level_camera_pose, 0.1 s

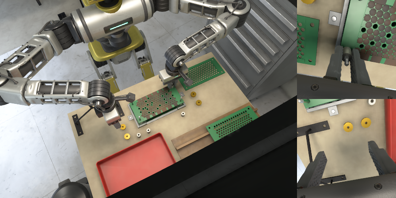R -170 721 268, 0 100 0, 42 0 -91, 72. L 66 799 448, 0 100 0, -91 0 -42, 15. Base. Camera 850, -5 90 43, 100 5 0
R458680317500600500542500409072 L516700362500600500409500458015 B500500500

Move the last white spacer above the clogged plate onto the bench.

R458680317500600500542500409110 L516700362500600500409500458000
